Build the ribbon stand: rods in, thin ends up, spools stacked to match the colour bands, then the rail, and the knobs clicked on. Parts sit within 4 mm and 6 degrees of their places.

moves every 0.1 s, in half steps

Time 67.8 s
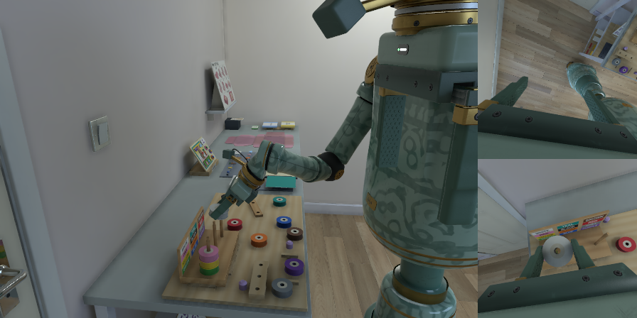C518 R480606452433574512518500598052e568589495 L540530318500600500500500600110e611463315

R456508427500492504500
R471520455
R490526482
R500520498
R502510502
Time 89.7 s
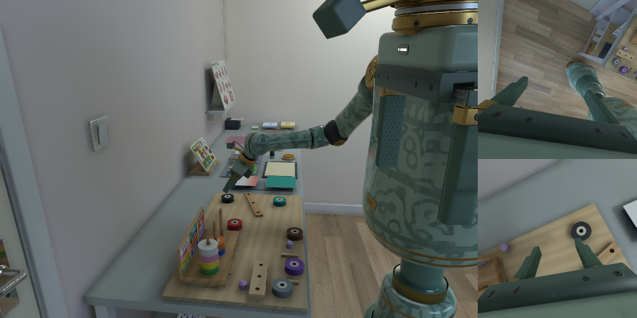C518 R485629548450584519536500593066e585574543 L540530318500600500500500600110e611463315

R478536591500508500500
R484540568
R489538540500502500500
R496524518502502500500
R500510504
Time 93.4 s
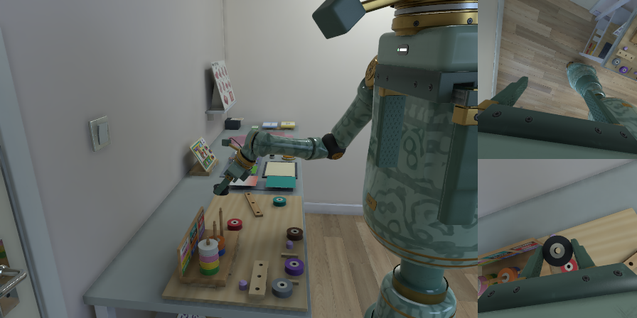C518 R479613507439578515525501597052e579584528 L540530318500600500500500600110e611463315

R497470396502492504500
R497472394500492504500e473514443
R497476394500492506500e472512441
R495482394500492506500e474510437
R497492398502492506500e478508437
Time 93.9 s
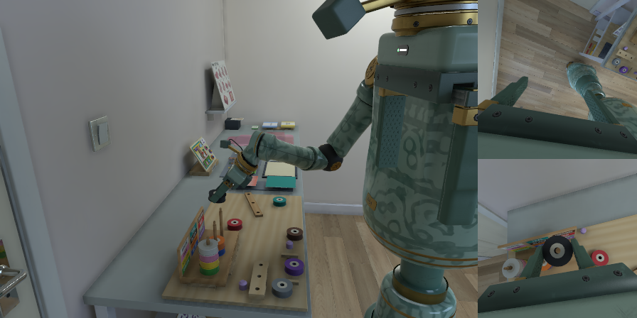C518 R478606478434574511518501598052e572588511 L540530318500600500500500600110e611463315

R498504408502494506500e485506446
R499518442
R499526478498498500500
R502520496
R502510502
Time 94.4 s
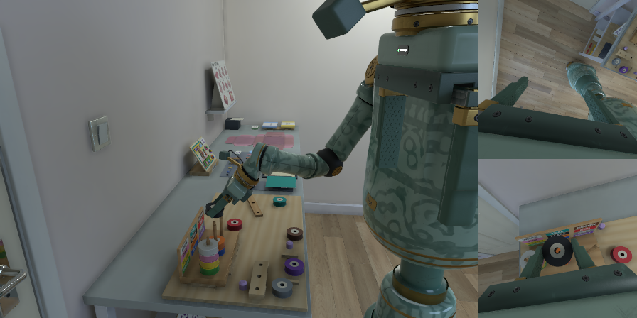C518 R478610464432573510515501599052e570589503 L540530318500600500500500600110e611463315

hold
hold
hold
hold
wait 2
R500514498
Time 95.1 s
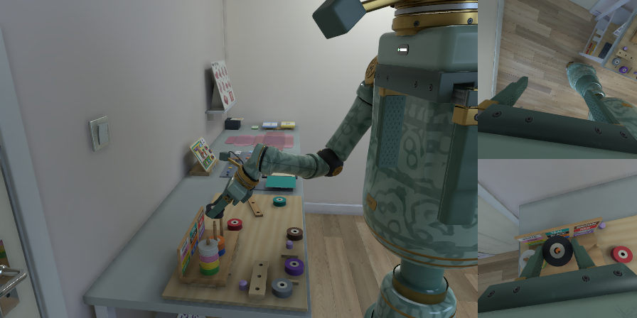C518 R478611465432573510515501599052e570589504 L540530318500600500500500600110e611463315

R500528498500500498500
R500532498
R502528500500500500500
R502522500
R502518500500500498500
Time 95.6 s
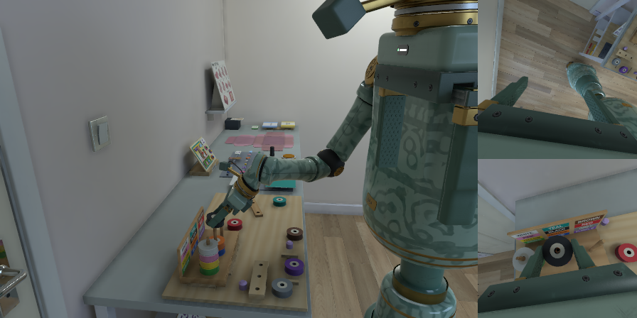C518 R478618464433573510515500599052e571590504 L540530318500600500500500600110e611463315

R500518500498500484500
R498522500495500470500e472488483
R496530502495500474500
R498540502498500484500
R500540502
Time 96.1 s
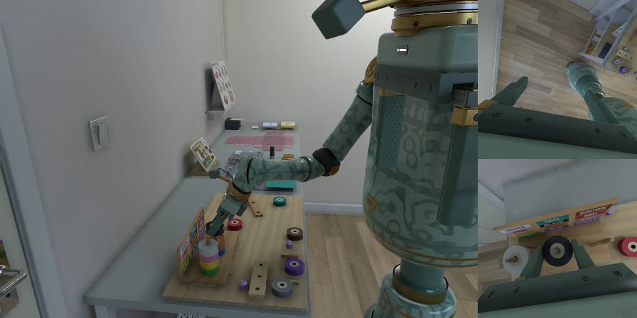C518 R477626464447584508515500599052e567588501 L540530318500600500500500600110e611463315

R502534500
R502526500
R502516500
R500506500
R500502500
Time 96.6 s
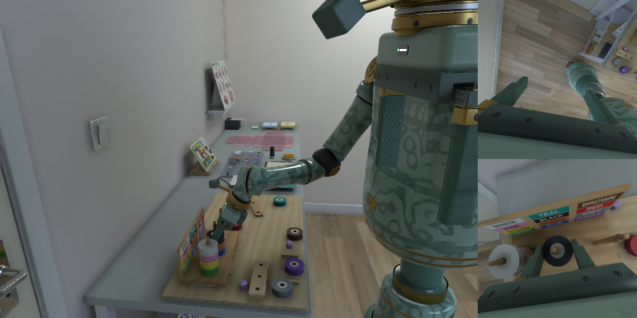C518 R477632464447585508515501599052e567588501 L540530318500600500500500600110e611463315

hold
hold
R502500500500500500511
hold
R500498500
hold
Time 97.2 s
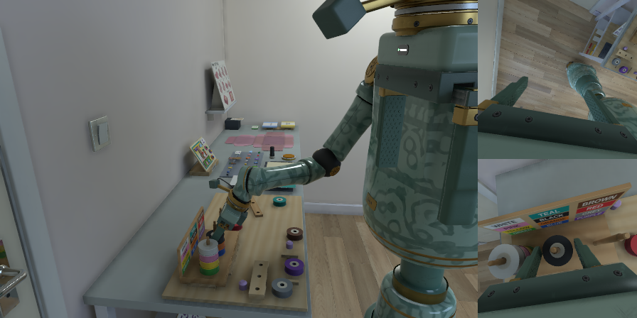C518 R477632464447585508515501599063e567588501 L540530318500600500500500600110e611463315

hold
hold
R512490502
R530474501
R548466517500502500500
R561466546500506500500
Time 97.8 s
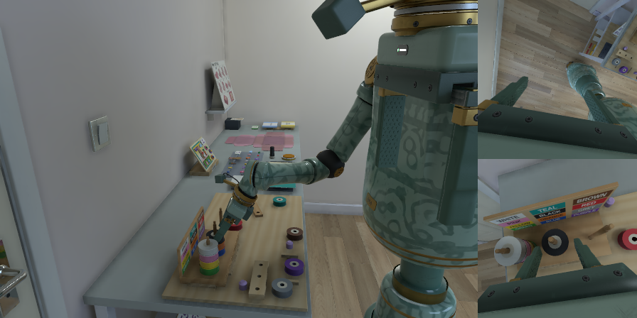C518 R483628466447585508516501599063e572590503 L540530318500600500500500600110e611463315

R566474570500508500500e559512555
R562484582500510500500e560504563
R558492589502510500500e560498563
R554496589502510500500e560492565
R552498591500512500500
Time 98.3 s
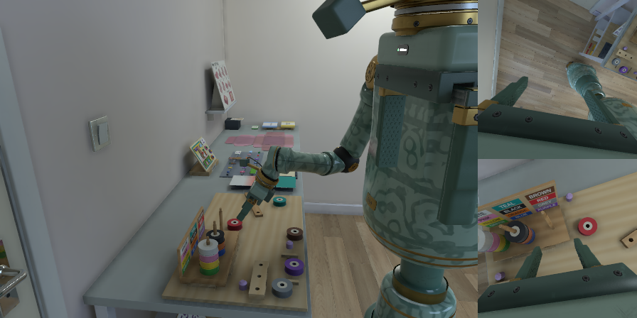C518 R500624487448584512524501597063e589591519 L540530318500600501500499600110e611463315

R552500593500512500500
R550504593500510498503
R548506593500510498500
R546506591502510500500
R546508593502510500500e556450565
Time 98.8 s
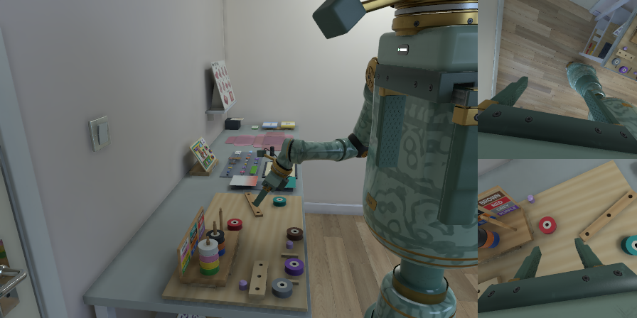C518 R514625513449584518534501594066e606583537 L540530318500600501500499600110e611463315

R546510593500510500500
R544514591500510500500
R544516591500510500500
R544518593502510500500
R542522591502510500500
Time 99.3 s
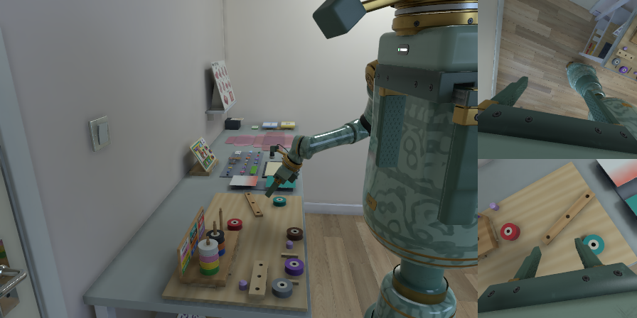C518 R527629538451584522542501591066e621567550 L540530318500600500500500600110e611464315

R540528589500510500500
R534534575500510500500
R523536551
R513528528
R506514510
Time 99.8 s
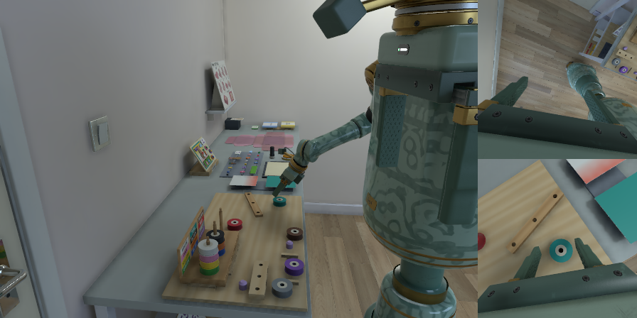C518 R535638555452584525548501588066e626562552 L540530318500600500500500600110e611464315

R502506500
R500502498500502500500
hold
hold
hold
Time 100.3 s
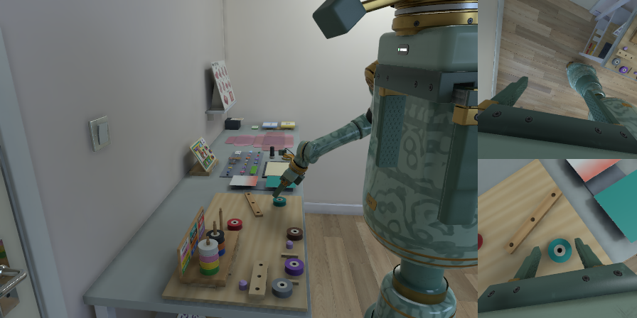C518 R535638556453584526548500587066e627563552 L540530318500600500500500600110e611463315

R500520500500500500497e494508496
R500538500e492520488
R502542500e494524484
R502534502e494520486
R502522502e496512492
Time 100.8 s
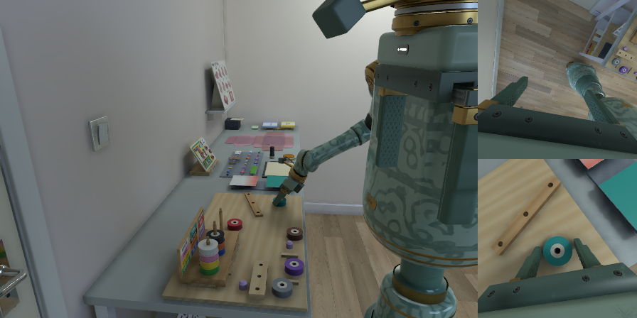C518 R535647556453584526548500587063e625567549 L540530318500600500500500600110e611463315

R500510500e496508496
R500504500e498504498
Re498502500
hold
R502498500502502500480
hold
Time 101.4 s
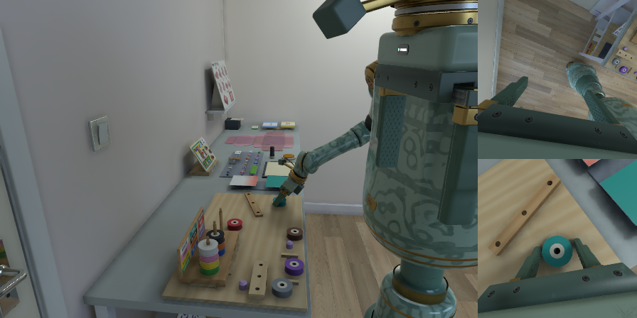C518 R535648556453584526549500587063e625568548 L540530318500600500500500600110e611464315

R500500500500500500500
hold
hold
hold
R498478496
R494454488500498500500
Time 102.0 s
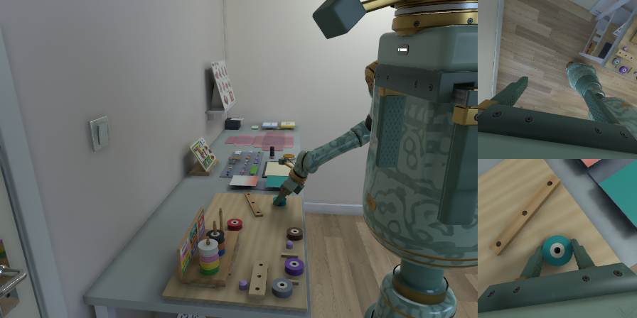C518 R535646555453584526549500587052e625568549 L540530318500600500500500600110e611464315

R481442468500496502500
R467436447502494504500
R458440431502492504500e476510499
R452446423500490504500e466520493
R450450421500490506500
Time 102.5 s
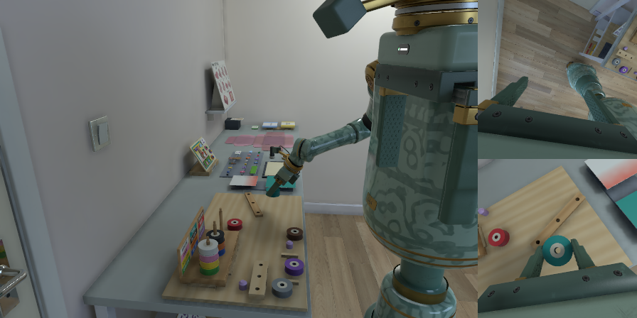C518 R525630541449582524543500590052e621569549 L540530318500600500500500600110e611463315

R450454419502490506500
R450458419502490506500
R450460417500490506500
R448462417500490504500
R448466417500490504500
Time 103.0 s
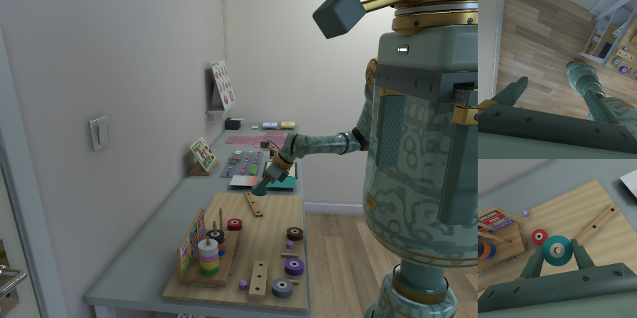C518 R511619518443579521535501594052e607581539 L540530318500600500500500600110e611463315

R448468415502490506500
R448468415502490506500e435530446
R448470415500490506500e435524446
R448472415500490506500e437520442
R450474413500490504500e436516438
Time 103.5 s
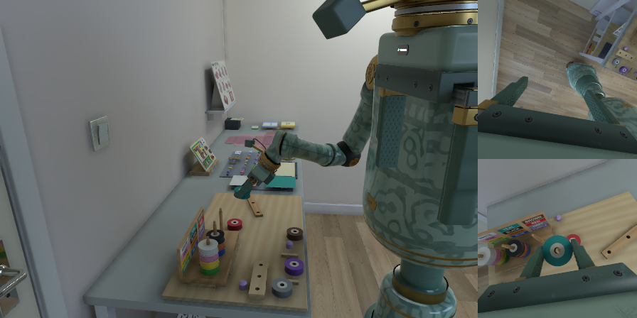C518 R496610494437576516526501597052e589589523 L540530318500600500500500600110e611463315

R450476413500490504500e436508438
R448480413502490506500e438502440
R448484413502490506500e443496441
R450494417500492506500e447494447
R456508427500492504500
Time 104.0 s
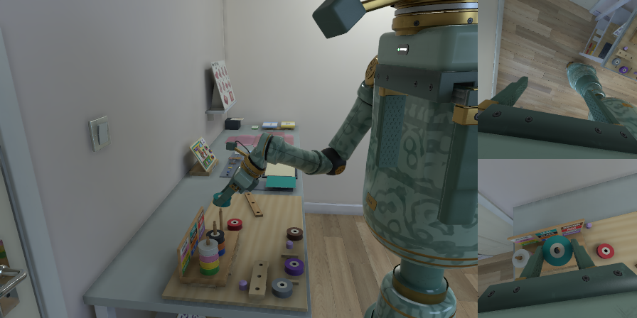C518 R481606471433573512517500598052e572590507 L540530318500600500500500600110e611463315

R473520457
R492526484
R500520498
R502510502
hold
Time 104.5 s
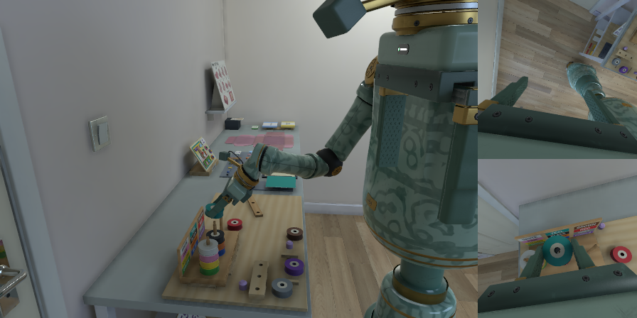C518 R478610464432573510515500599052e569589503 L540530318500600500500500600110e611464315

hold
hold
hold
hold
R500514500
R500528500
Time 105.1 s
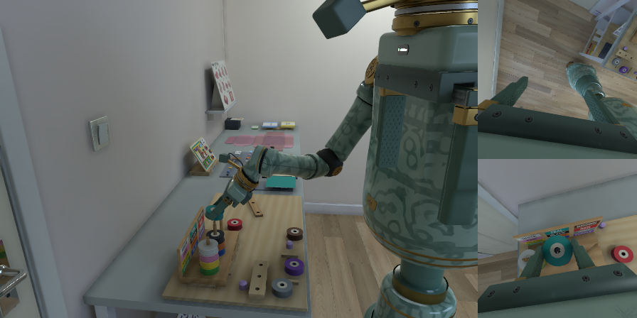C518 R478613464432573510515500599052e570589504 L540530318500600500500500600110e611464315

R502530500500500502500
R504526500
R504522500
R502518500498500496500
R498518500496500484500
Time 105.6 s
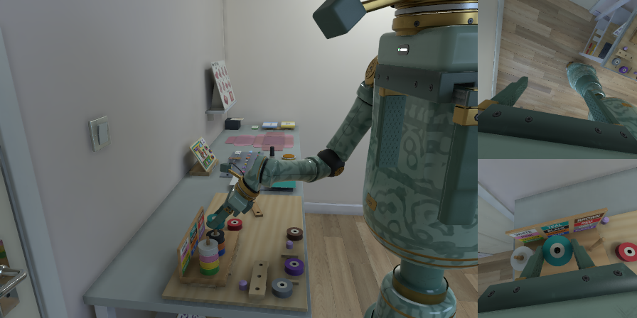C518 R478619464434574510515501599052e571590504 L540530318500600500500500600110e611464315

R496522500495500472500
R496528500497500474500e474488485
R498530500500500484500
R500524502500500494500
R502516500
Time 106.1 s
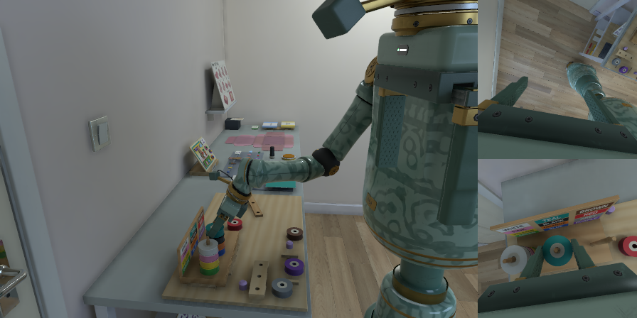C518 R477627464446584508515500599052e567588501 L540530318500600500500500600110e611464315

R502508500
hold
hold
R500500500500500500511
hold
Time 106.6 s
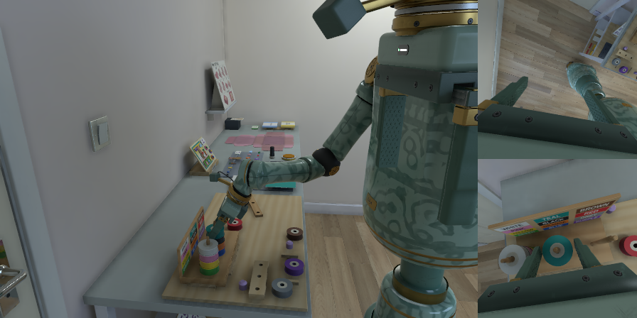C518 R477627464446584508515500599063e567588501 L540530318500600500500500600110e611464315

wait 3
R500498500
R510488500
R528474497
R552470491500496500500
R574472484500490500500
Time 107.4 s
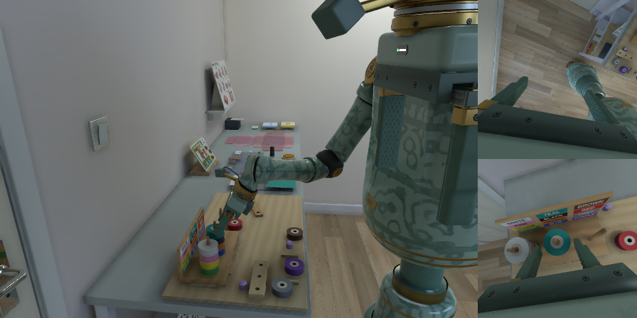C518 R483623463446584507514500599063e571590502 L540530318500600500500500600110e611464315

R588482480500486500503e556520517
R593496478500484498500e561518520
R593510476500484498500e561514522
R593520472500482500500e561510524
R591526472500482500500e559506527
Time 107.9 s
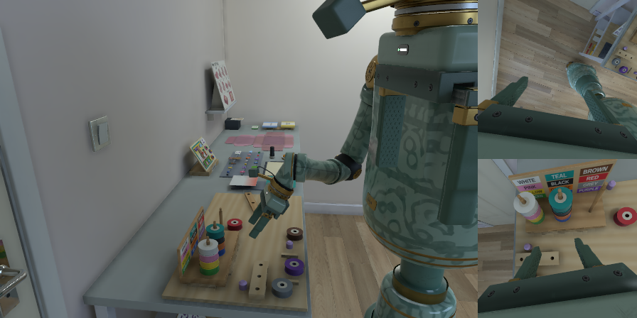C518 R508623457445584499499500600066e588595507 L540530318500600500500500600110e611463315

R589532472500482498500e555504527
R587538474500482498503e549500527
R583544476500482498500e543496529
R567546478500484500500
R544542485500490500500
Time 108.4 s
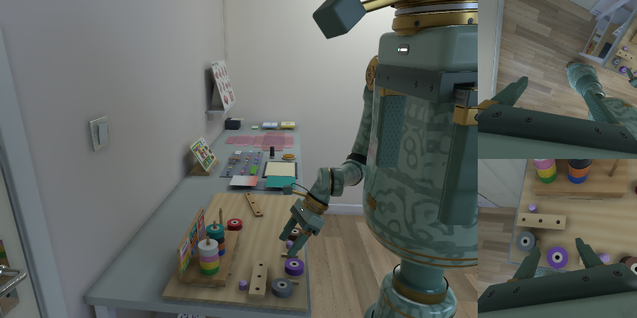C518 R530633449446584491483500599069e600594515 L540530318500600500500500600110e611463315

R522530493
R508516498500498498500
R502506500
hold
hold
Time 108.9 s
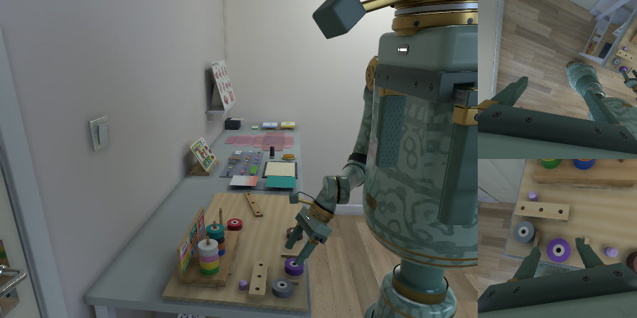C518 R533638448447584490481500598069e602594515 L540530318500600500500500600110e611463315

R500520500500500500494
R500540498
R500542498
R500534500498500500500
R500522500
